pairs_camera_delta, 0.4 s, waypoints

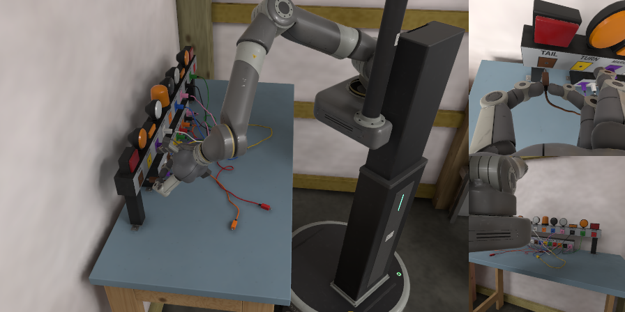R -216 65 1172, -73 37 57, 17 -71 68, 6, tips 0 -17 159, 30 96 176, 0 12 160, -30 103 173. Base. Camera 1778, 0 -80 -60

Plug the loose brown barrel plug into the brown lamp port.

position x=-4 y=+1 z=+2 rotation rx=-0.1 ry=+0.3 rz=+0.3 grip=-6 thumb thumb_x=+0 thumb_y=+10 thumb_z=-6 index index_x=+0 index_y=+0 index_z=+0 middle middle_x=+0 middle_y=-16 middle_z=-10 ring ring_x=+0 ring_y=+5 ring_z=-4 | base forward=+0 left=+0 turn_left=+0.0
